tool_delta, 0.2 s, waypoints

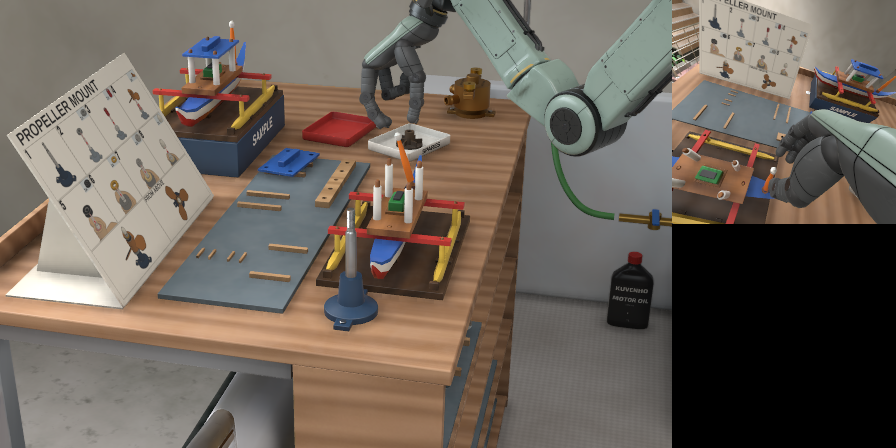R 99 615 1746, 13 93 -35, -87 27 41, 35, tips 20 29 148, 31 83 150, 8 84 150, -13 49 79. Base. Camera 804, 0 42 91, 100 1 0

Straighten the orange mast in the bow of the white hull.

R501503512502500501501t500500501i500500500m500499500r500500500 B500500500
